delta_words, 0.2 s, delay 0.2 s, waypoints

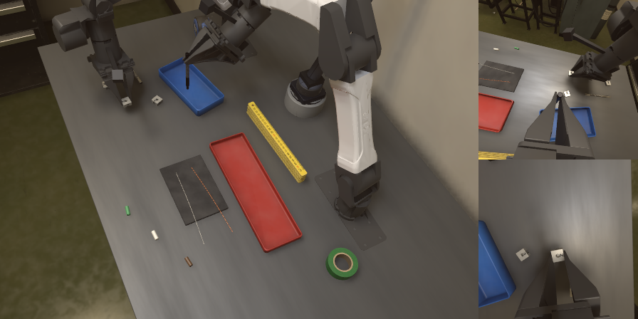R -191 817 693, 15 96 -24, -87 1 -50, 19. L -44 691 711, -66 64 -38, -49 2 87, 7. Camera 858, 8 83 55, 100 -10 0

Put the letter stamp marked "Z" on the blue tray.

R right 29 up 8 away 1 ccw 10 close 10 L right 0 tipaway 0 close 7
